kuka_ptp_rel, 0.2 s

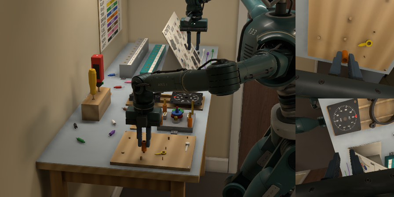R joints 136 58 -122 124 -66 85 -32, 351 -239 215, -1 -1 -100, 100 1 -1, 24. L joints 103 63 -118 99 94 -73 -54, 454 348 54, 0 0 -100, -100 -2 0, 16. Torso joints 408. Base. Camera 181 1768 809, 17 -91 -38, -98 -18 -1

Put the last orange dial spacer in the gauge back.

R: PTP_REL {A1 0.06, A2 -0.13, A3 0.08, A4 -0.12, A5 0.15, A6 0.09, A7 0.00}
L: PTP_REL {A1 2.94, A2 -2.39, A3 -1.38, A4 6.13, A5 0.40, A6 -0.08, A7 7.88}
L: GRIP(7.7)
SET_torso({t1 -0.9})
